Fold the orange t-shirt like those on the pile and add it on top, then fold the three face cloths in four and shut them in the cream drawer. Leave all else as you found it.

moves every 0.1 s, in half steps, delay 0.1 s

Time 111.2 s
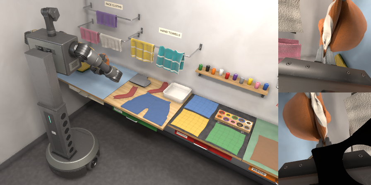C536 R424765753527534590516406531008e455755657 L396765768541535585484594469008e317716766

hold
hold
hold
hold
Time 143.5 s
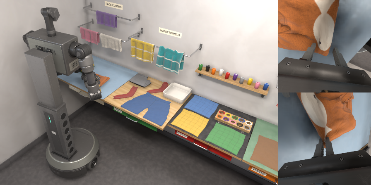C536 R405826721519581555538442572008e414778619 L375828732506599513459514410055e299777699

L501510504
L505502507500500500492
L506500508
L504498509500500500486
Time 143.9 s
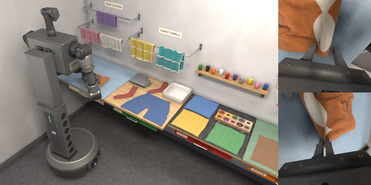C536 R405826721519581555538442572008e414778619 L375829733506599513459514410047e299776700

L504500509
L504500509500500500492
L504500509
L502500509500500500492
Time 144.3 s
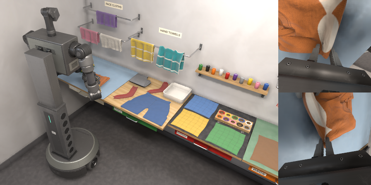C536 R405826721519581555538442572008e414778619 L376829735506599513459514410031e300776701

L504500509
L504500509500500500490
L503500507500500500490
L501500504500500500493
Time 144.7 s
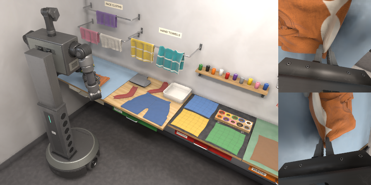C536 R405826721519581555538442572008e414778619 L377829736506599513459514410014e301776702

L500500502500500500493
hold
hold
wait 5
R505488507493500505500 L503486507509502496500
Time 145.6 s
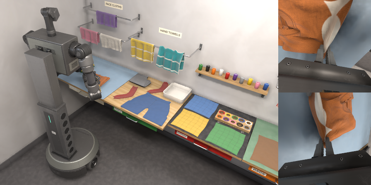C536 R405826721519581555538442572008e414778619 L377828737506599513459514410009e302776702

R507474514486500507500 L505470515518504492500
R510466521484500509500 L506458520523506489500
R510466521484500509500 L508456520523504487500
R510468519484500509500 L509456516523504487500
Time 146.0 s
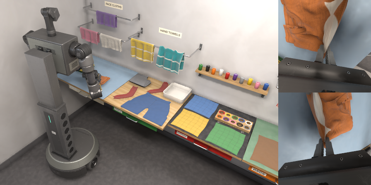C536 R407821724515587548540451577008e415778624 L378822740512596525458527414008e297775707

R510464521486500509500 L508454518523506489500
R511460523495500503500 L509452525519506490500
R511450531505502497500 L513450532514504491500
R515448532510504494500 L517448535510502494500
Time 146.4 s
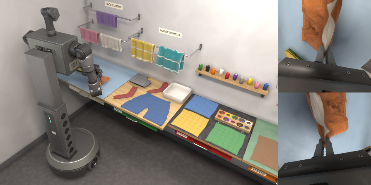C536 R409813728512590542542457580008e414778632 L379813744520590538458543420008e292772718

R517446535512504494500 L516446537510504494500
R515448532512502494500 L516446537512504494500
R511446533512504494500 L514448538512504492500
R505452534510506494500 L511452541510504494500
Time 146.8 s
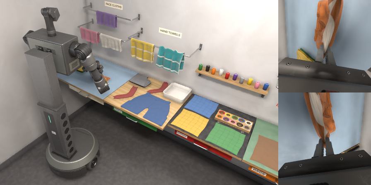C536 R412803735517586549542449575008e428774640 L383802751525586544458551425008e293770723

R502458535507508495500 L507458543507508495500
R502460535505508497500 L506460544507510495500
R500460535505508497500 L505460542507508495500
R498460534505508495500 L504458544507508495500
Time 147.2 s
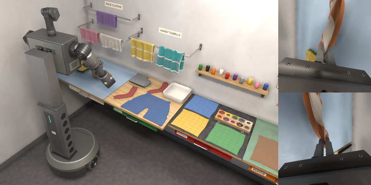C536 R412794743522583552544444570008e439767652 L384793760530583547456556430008e294769725

R498458534505508495500 L504460544507508495500
R500460535505508497500 L506462544507508495500
R500460537507508497500 L506460544507508495500
R495458542507508495500 L501456549510508494500
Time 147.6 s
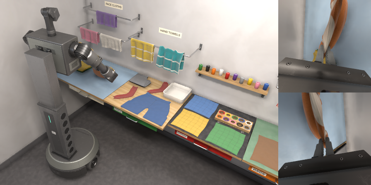C536 R412786750528580554546440565008e444760664 L385785769535580549454560435008e296769725

R491454547510506492500 L494454552510506492500
R489454549510504490500 L492454555512504491500
R489454549510504492500 L492454554512504492500
R491454549510506492500 L492452555512506492500
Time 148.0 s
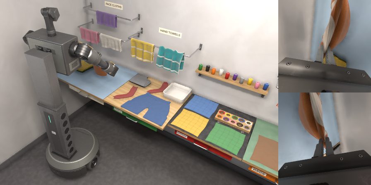C536 R410777759534574558546433559008e445752676 L384777780541574553454567441008e297768725

R489458547510504492500 L495456550510504492500
R495472530 L497472532508502494500
R497488512502500498500 L497488514
R500498500
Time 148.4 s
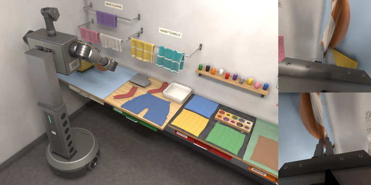C536 R408770767538570561544428554008e444745686 L383770788546570555456572446008e299767727

hold
hold
hold
hold
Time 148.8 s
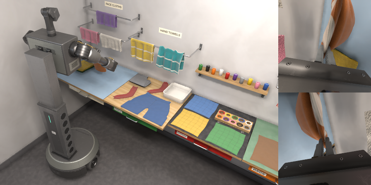C536 R408770767538569561544428554008e444745686 L383769788546569556456572446008e298767727

hold
hold
hold
hold
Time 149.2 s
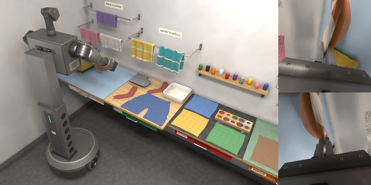C536 R408770767538569561544428554008e444745686 L383769788546569556456572446008e298767727

hold
hold
hold
hold
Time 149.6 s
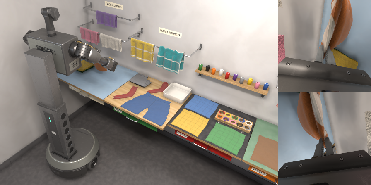C536 R408770767538570561544428554008e444745686 L383769788546569556456572446008e298767727

hold
hold
hold
hold
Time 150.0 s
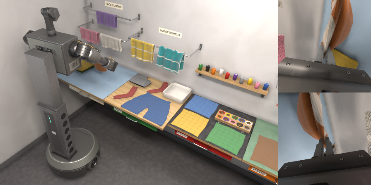C536 R408770767538570561544428554008e444745686 L383769788546569556456572446008e298767727

hold
hold
hold
hold
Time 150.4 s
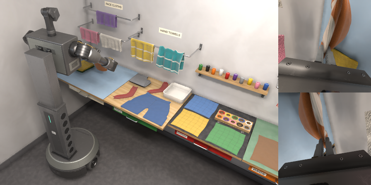C536 R408770767538570561544428554008e444745686 L383769788546569556456572446008e298767727

hold
hold
hold
hold
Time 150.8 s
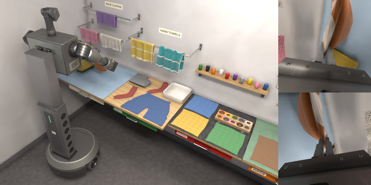C536 R408770767538570561544428554008e444745686 L383769788546569556456572446008e298767727

hold
hold
B500500501
B500500510
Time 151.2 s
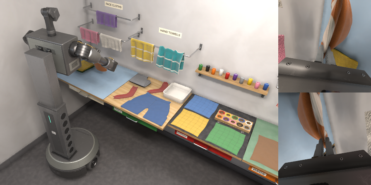C536 R408770767538570561544428554008e444745686 L383769788546569556456572446008e298767727

B500500527
R498500502 B500500545
R493500503 L493500503 B500500558
B500500567
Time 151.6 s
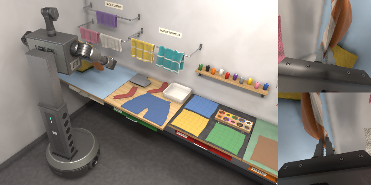C536 R397770773533570564539428558008e440745693 L370769792540569559461572443008e293767724

B500500570
L498498498 B500500567
L500498498 B500500558
B500500545
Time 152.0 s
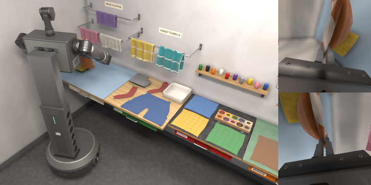C536 R370770783520570569527428564008e428745713 L339769796528569566472572436008e277768715

B500500528
L504500501
R506498499 L506498499500500500500
hold
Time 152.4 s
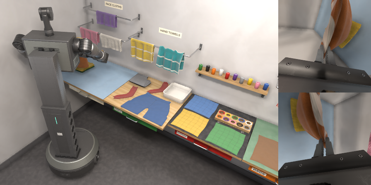C536 R359770785515569570523428566008e421745721 L328770796524569568477572435008e270768709

hold
L498500500
hold
hold
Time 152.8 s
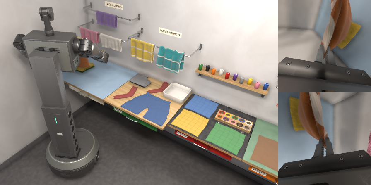C536 R360770785515569570523428566008e421745721 L329769796524569568477572435008e271768709

hold
hold
hold
hold
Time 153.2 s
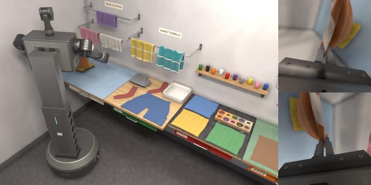C536 R360770785515569570523428566008e421745721 L329769796524569568477572435008e271768709

hold
hold
hold
hold
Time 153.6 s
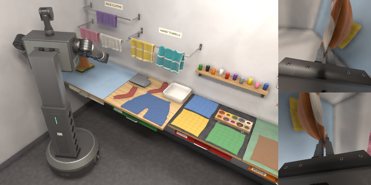C536 R360770785515569570523428566008e421745721 L329769796524569568477572435008e271768709

hold
hold
hold
hold
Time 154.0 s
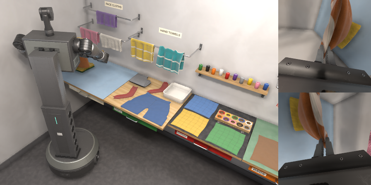C536 R360770785515569570523428566008e421745721 L329769796524569568477572435008e271768709

hold
hold
hold
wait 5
R506498518504502499500 L509498523504502499500
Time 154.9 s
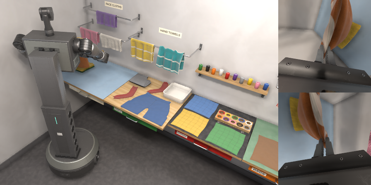C536 R360770785515569570523428566008e421745721 L329769796524569568477572435008e271768709

R512498538508504500500 L516498547508504500500
R513498550512506501500 L519500562510506500500
R513500550512506501500 L521500562511506498500
R514498546513506499500 L519498560513506499500
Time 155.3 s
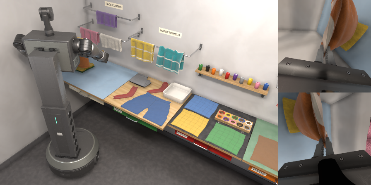C536 R362769791517566573525425562008e421745721 L332769803526567570475575438008e267763716

R516496545513506499500 L520496558513506499500
R515494544512506501500 L520498558512506501500
R514496546510504500500 L522498558511506498500
R514500546511504498500 L520500556511506498500
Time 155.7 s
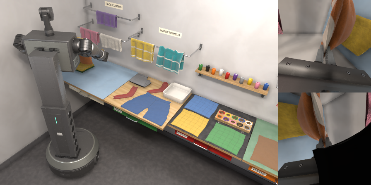C536 R365769801520560578527421554008e420743723 L336769816529561574473579445008e265757725

R515506542511504498500 L519502552511504498500
R513506540513502499500 L518504549513502499500
R514504538511502498500 L518504549513502497500
R515504540511502498500 L520504550511504496500
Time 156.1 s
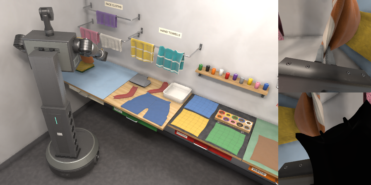C536 R367770810523554581528417548008e418742724 L339770827531555577472583452008e267752731

R515504540511502498500 L520506548511504498500
R513506540511502496500 L518504547511502498500
R512504538511502496500 L519506543511502498500
R507502522 L510502529
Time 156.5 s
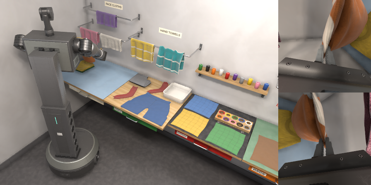C536 R370771819525548584527413541008e416741725 L343771837534549580472587459008e273747735

hold
R500500498
hold
hold
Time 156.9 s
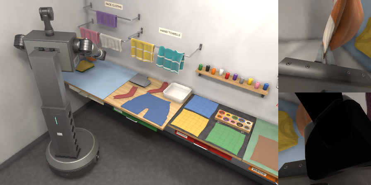C536 R371771822525545586527412538008e414741726 L345771841535547581472588461008e275745737

hold
hold
L502500500
L502500500
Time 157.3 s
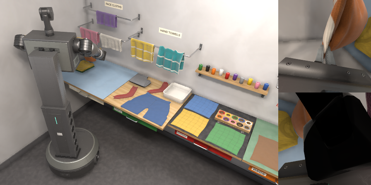C536 R371772822525545586527412539008e415741726 L345771841535547581472588461008e275745737

L502500500502500498500
hold
R500498500502500500500
hold
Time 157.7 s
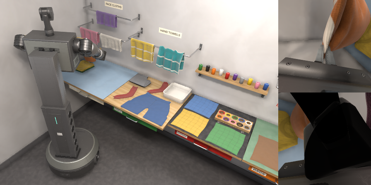C536 R371772822526545586527412539008e415741726 L345771841535546582473588462008e275745736

hold
hold
hold
hold
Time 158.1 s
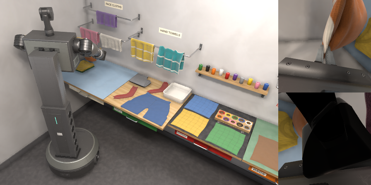C536 R371771822525545586527412538008e415741726 L345771841535546582473588462008e275745736

hold
hold
hold
hold
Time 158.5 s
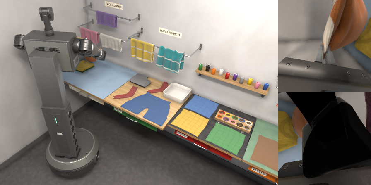C536 R371771822525545586527412538008e415741726 L345772841535546582473588462008e275745736

hold
hold
hold
hold
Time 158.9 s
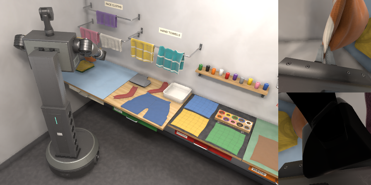C536 R371771822525545586527412538008e415741726 L345771841535546582473588462008e275745736

hold
hold
hold
hold
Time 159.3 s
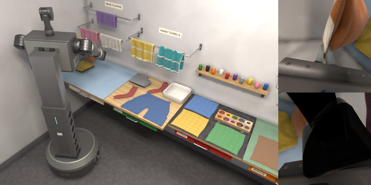C536 R371771822525545586527412538008e415741726 L345771841535546582473588462008e275745736

hold
hold
hold
hold
